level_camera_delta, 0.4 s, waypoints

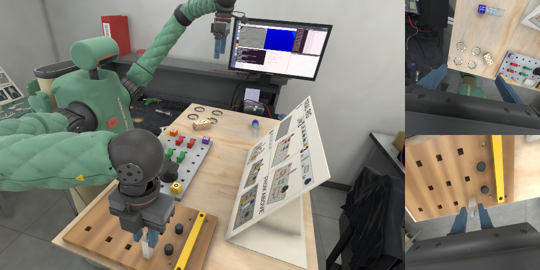R -90 420 274, 0 100 0, 95 0 -32, 26. L 87 180 985, 0 100 0, -27 0 -96, 110. Base. Camera 1581, 3 52 85, 100 -6 0

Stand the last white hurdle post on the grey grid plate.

R500524500500501500500 L500500500500500500500 B500500500
